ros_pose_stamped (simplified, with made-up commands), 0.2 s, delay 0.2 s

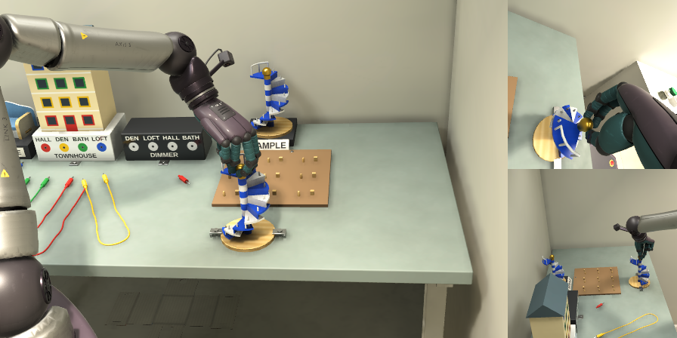R 525 112 956, 0 0 -100, 22 -97 0, 8, tips 9 35 123, 24 61 125, 6 54 123, -10 43 56, -22 42 51. Base. Camera -50 -759 1549, 50 71 -50, 79 -61 -8
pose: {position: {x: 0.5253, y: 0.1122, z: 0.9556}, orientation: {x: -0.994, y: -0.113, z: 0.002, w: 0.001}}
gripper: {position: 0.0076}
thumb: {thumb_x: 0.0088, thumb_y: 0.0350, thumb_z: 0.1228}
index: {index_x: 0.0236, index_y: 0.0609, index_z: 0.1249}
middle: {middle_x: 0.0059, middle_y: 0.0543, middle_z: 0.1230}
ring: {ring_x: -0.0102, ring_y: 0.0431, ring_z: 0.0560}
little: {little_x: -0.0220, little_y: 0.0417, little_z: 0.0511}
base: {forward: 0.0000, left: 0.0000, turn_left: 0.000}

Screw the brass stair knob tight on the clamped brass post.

pose: {position: {x: 0.5286, y: 0.1137, z: 0.9571}, orientation: {x: -0.994, y: -0.113, z: 0.002, w: 0.001}}
gripper: {position: 0.0255}
thumb: {thumb_x: 0.0121, thumb_y: 0.0256, thumb_z: 0.1235}
index: {index_x: 0.0237, index_y: 0.0686, index_z: 0.1251}
middle: {middle_x: 0.0059, middle_y: 0.0669, middle_z: 0.1240}
ring: {ring_x: -0.0103, ring_y: 0.0411, ring_z: 0.0585}
little: {little_x: -0.0215, little_y: 0.0402, little_z: 0.0531}
base: {forward: 0.0001, left: 0.0000, turn_left: 0.000}
